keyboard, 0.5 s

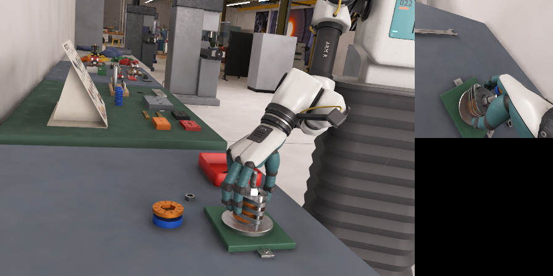R 110 274 654, 0 100 1, -76 1 -65, 69, tips 15 4 124, 24 89 125, 7 88 126, -10 40 61, -21 39 55. Base. Camera 333, 3 25 97, 99 -11 0

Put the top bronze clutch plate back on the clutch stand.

> a2 r55 x2 ring 0 0 3 little 0 0 1
